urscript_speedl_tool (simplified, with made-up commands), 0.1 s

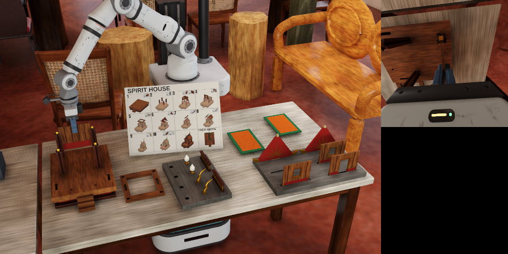R -496 927 1513, -1 100 0, -28 0 96, 6. Base. Camera 1105, -1 52 85, 100 2 0

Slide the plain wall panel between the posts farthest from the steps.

speedl(in_tool([-0.002, -0.001, 0.076, 0.00, 0.00, 0.00]), a=5)
rq_move(254)
set_base([0.000, 0.000, 0.00])
